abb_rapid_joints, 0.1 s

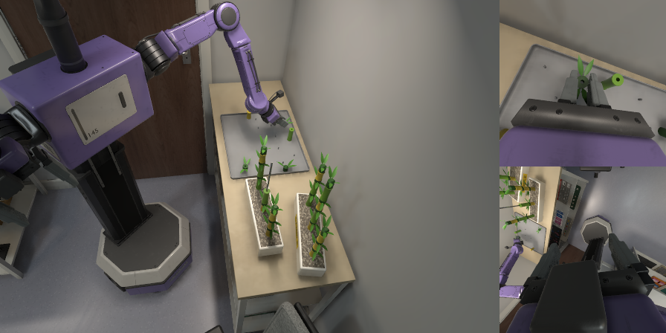R joints 154 68 67 103 -3 -132 101, 401 -291 526, 14 26 -96, -17 -94 -28, 94. L joints 141 63 -20 105 10 47 128, 413 635 65, 39 59 -71, 83 -56 0, 22. Torso joints 832. Base. Camera 856 -340 1014, -33 54 -77, 81 59 6
T_ROB_R: MoveAbsJ [153.8,68.0,67.3,103.1,-2.8,-131.6,100.9], vmax, fine, tool0;
T_ROB_R: g_MoveTo 94.0;
T_ROB_L: MoveAbsJ [141.4,62.8,-20.4,104.6,10.3,46.6,128.2], vmax, fine, tool0;
T_ROB_L: g_MoveTo 22.0;
Set_torso [831.7];
Set_base [0.0,0.0,0.0];

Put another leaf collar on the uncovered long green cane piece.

T_ROB_R: MoveAbsJ [153.9,68.1,67.3,103.1,-2.8,-131.6,100.9], vmax, fine, tool0;
T_ROB_L: MoveAbsJ [145.1,53.2,-18.7,112.5,22.2,53.2,125.8], vmax, fine, tool0;
T_ROB_L: g_MoveTo 16.2;
Set_base [0.2,0.0,0.0];
